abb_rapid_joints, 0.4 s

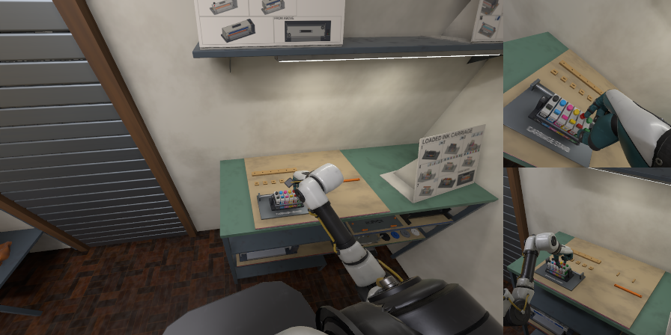R joints 1 31 124 18 -85 25, 430 -343 111, 1 0 -100, 98 -18 1, 15, tips 15 26 124, 15 68 126, 6 44 74, -10 40 66, -22 39 59. Torso joints 398. Base. Camera 75 -30 665, 69 -22 -69, -31 -95 0
MoveAbsJ [0.9,30.7,123.8,18.3,-85.2,25.2], vmax, fine, tool0;
g_MoveTo 14.9;
Set_thumb [14.7,25.9,124.3];
Set_index [14.6,67.8,125.8];
Set_middle [6.2,43.7,74.0];
Set_ring [-9.8,40.0,65.9];
Set_little [-21.6,39.3,59.2];
Set_torso [398.2];
Set_base [0.0,0.0,0.0];

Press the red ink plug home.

MoveAbsJ [0.5,30.1,123.0,17.8,-84.5,24.7], vmax, fine, tool0;
g_MoveTo 14.5;
Set_thumb [14.8,25.9,124.3];
Set_index [15.7,66.7,124.8];
Set_middle [6.6,43.6,73.5];
Set_ring [-9.9,40.0,65.5];
Set_little [-21.2,39.3,58.5];
